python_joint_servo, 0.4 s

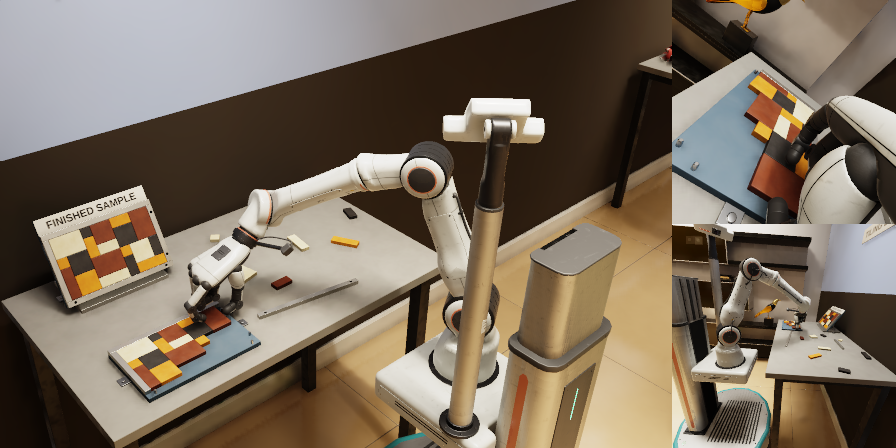R joints -30 15 104 43 57 -111, 478 438 871, 0 19 -98, 0 98 19, 29, tips 23 33 155, 23 101 157, 9 64 89, -15 61 80, -31 60 73. Torso joints 350. Base. Camera -754 1153 1982, 64 -57 -52, -66 -75 2
arm.servo_j([-0.532, 0.267, 1.817, 0.747, 0.995, -1.929])
arm.gripper.move(0.029)
arm.move_thumb(0.023, 0.033, 0.155)
arm.move_index(0.023, 0.101, 0.157)
arm.move_middle(0.009, 0.064, 0.089)
arm.move_ring(-0.015, 0.061, 0.080)
arm.move_little(-0.031, 0.060, 0.073)
torso.move(0.350)
base.move(0.000, 0.000, 0.000)

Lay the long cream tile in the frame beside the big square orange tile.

arm.servo_j([-0.533, 0.265, 1.816, 0.745, 0.996, -1.924])
arm.gripper.move(0.034)
arm.move_thumb(0.021, 0.028, 0.160)
arm.move_index(0.022, 0.105, 0.162)
arm.move_middle(0.009, 0.063, 0.100)
arm.move_ring(-0.015, 0.060, 0.086)
arm.move_little(-0.030, 0.057, 0.078)
